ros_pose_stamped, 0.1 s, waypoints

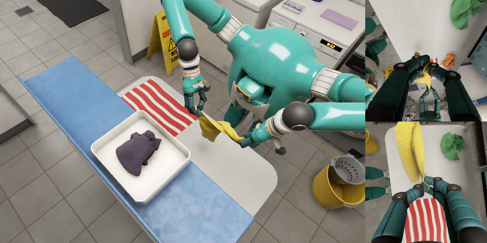R 429 -63 1107, 16 44 -88, 99 -8 14, 0, tips 0 -1 145, 12 4 146, -12 4 147. L 424 139 1121, 11 -36 -93, 98 -11 16, 0, tips 0 1 144, 12 -1 147, -12 -1 146. Base. Camera 845 239 1809, -41 -37 -83, -70 72 2
right_pose: {position: {x: 0.4291, y: -0.0628, z: 1.1069}, orientation: {x: -0.703, y: -0.669, z: -0.217, w: 0.108}}
right_gripper: {position: 0.0000}
right_thumb: {thumb_x: 0.0000, thumb_y: -0.0015, thumb_z: 0.1447}
right_index: {index_x: 0.0115, index_y: 0.0039, index_z: 0.1463}
right_middle: {middle_x: -0.0115, middle_y: 0.0037, middle_z: 0.1473}
left_pose: {position: {x: 0.4235, y: 0.1390, z: 1.1213}, orientation: {x: 0.741, y: 0.643, z: -0.077, w: 0.176}}
left_gripper: {position: 0.0000}
left_thumb: {thumb_x: 0.0000, thumb_y: 0.0011, thumb_z: 0.1440}
left_index: {index_x: 0.0115, index_y: -0.0007, index_z: 0.1466}
left_middle: {middle_x: -0.0115, middle_y: -0.0013, middle_z: 0.1463}
base: {forward: 0.0000, left: 0.0000, turn_left: 0.000}

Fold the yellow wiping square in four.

right_pose: {position: {x: 0.4228, y: -0.0667, z: 1.1114}, orientation: {x: -0.699, y: -0.681, z: -0.196, w: 0.090}}
right_thumb: {thumb_x: 0.0000, thumb_y: 0.0273, thumb_z: 0.1237}
right_index: {index_x: 0.0115, index_y: -0.0195, index_z: 0.1316}
right_middle: {middle_x: -0.0115, middle_y: -0.0228, middle_z: 0.1306}
left_pose: {position: {x: 0.4194, y: 0.1443, z: 1.1151}, orientation: {x: 0.701, y: 0.685, z: -0.083, w: 0.179}}
left_thumb: {thumb_x: 0.0000, thumb_y: -0.0271, thumb_z: 0.1233}
left_index: {index_x: 0.0115, index_y: 0.0244, index_z: 0.1314}
left_middle: {middle_x: -0.0115, middle_y: 0.0225, middle_z: 0.1310}
base: {forward: 0.0003, left: 0.0003, turn_left: 0.000}
